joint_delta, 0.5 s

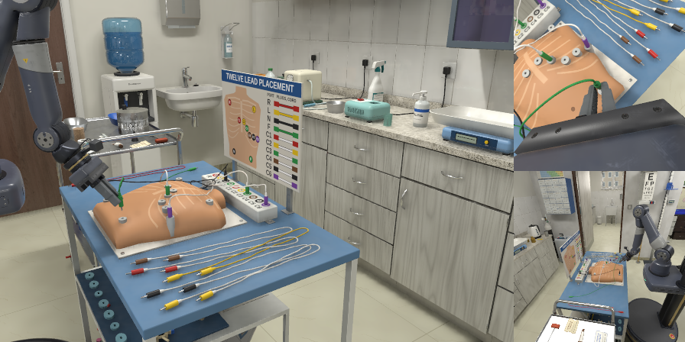R joints 34 45 131 -1 -35 0, 371 -205 123, 53 -35 -77, -55 -84 0, 11. Torso joints 577. Base. Camera 103 -1300 563, 51 79 -32, 84 -55 -1

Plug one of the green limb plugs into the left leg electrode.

R500519490509502495489 B500500500
